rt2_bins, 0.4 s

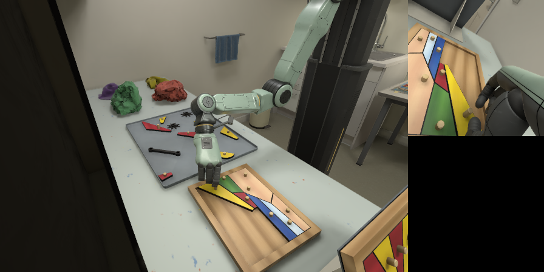R 642 101 52, 3 7 -100, 46 88 8, 10, tips 22 36 128, 24 77 130, 8 52 88, -13 49 79. Base. Camera 940 547 566, -44 -73 -53, -85 52 -2

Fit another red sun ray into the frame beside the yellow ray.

0 129 65 133 125 129 69 234 128 128 128 128 128 128 128 128 128 128 128 129 128 128 128
